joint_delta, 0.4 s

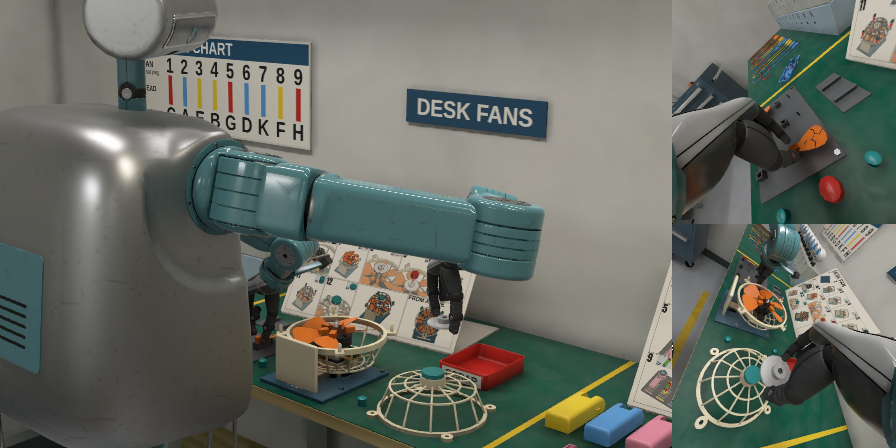R joints 82 64 -85 106 97 -50 -25, 472 -237 968, 0 0 -100, 48 88 0, 32, tips 15 13 125, 15 75 125, 6 45 63. L joints 80 18 -107 83 63 -104 166, 474 194 840, 6 5 -100, 7 -100 -4, 6, tips 16 -32 124, 16 -62 125, 6 -44 71. Torso joints 332. Base. Camera -754 -1112 1478, 72 65 -23, 67 -74 1

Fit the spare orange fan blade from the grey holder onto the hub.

R500500500500499500501485t500512499i501490499m500500500 L522576508599503484499500t500500500i500500500m500500503 B500500500
